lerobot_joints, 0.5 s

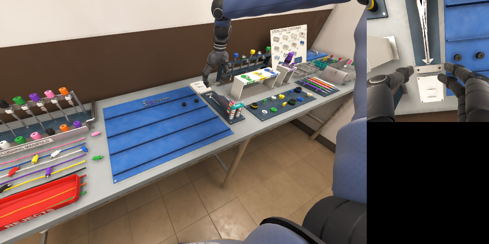R joints 124 40 -130 88 -74 26 41, 843 -387 106, -2 1 -100, -4 100 1, 62, tips 0 -44 176, 15 46 178, -15 35 177. Torso joints 602. Base. Head -14 44. Camera 136 -27 537, 69 -17 -70, -24 -97 0
{"j1.pos": 123.7, "j2.pos": 39.7, "j3.pos": -130.4, "j4.pos": 88.4, "j5.pos": -73.8, "j6.pos": 26.3, "j7.pos": 40.9, "grip.pos": 41, "thumb_x.pos": 0.0, "thumb_y.pos": -43.9, "thumb_z.pos": 176.3, "index_x.pos": 15.2, "index_y.pos": 46.3, "index_z.pos": 178.4, "middle_x.pos": -15.2, "middle_y.pos": 35.1, "middle_z.pos": 177.2, "t1.pos": 602.4, "forward.pos": 0.0, "left.pos": 0.0, "turn_left.pos": 0.0, "pan.pos": -14.1, "tilt.pos": 44.1}

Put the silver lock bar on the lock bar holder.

{"j1.pos": 115.3, "j2.pos": 29.0, "j3.pos": -131.8, "j4.pos": 68.8, "j5.pos": -70.5, "j6.pos": 30.5, "j7.pos": 35.2, "grip.pos": 31, "thumb_x.pos": 0.0, "thumb_y.pos": -35.3, "thumb_z.pos": 175.1, "index_x.pos": 15.2, "index_y.pos": 33.7, "index_z.pos": 176.9, "middle_x.pos": -15.2, "middle_y.pos": 35.5, "middle_z.pos": 177.3, "t1.pos": 602.9, "forward.pos": 0.0, "left.pos": 0.0, "turn_left.pos": 0.0, "pan.pos": -14.0, "tilt.pos": 44.2}
